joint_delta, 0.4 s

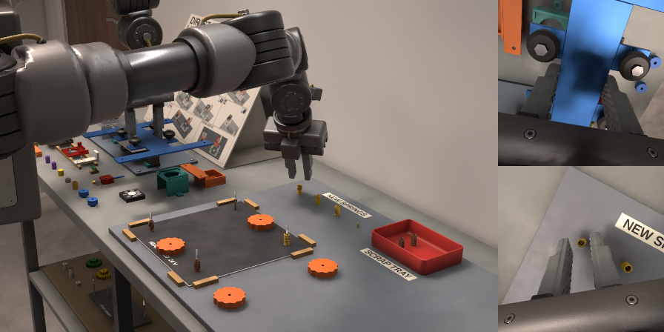R joints 93 -10 -110 54 -51 5 112, 659 110 921, 29 31 -90, 74 -67 0, 20. L joints 118 40 -124 134 -65 6 96, 402 277 975, 0 0 -100, -99 -13 0, 44. Torso joints 739. Camera 15 -1104 1456, 38 86 -36, 91 -41 -1

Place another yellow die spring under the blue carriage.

R498500502504508496495500 L501501500501500501500490
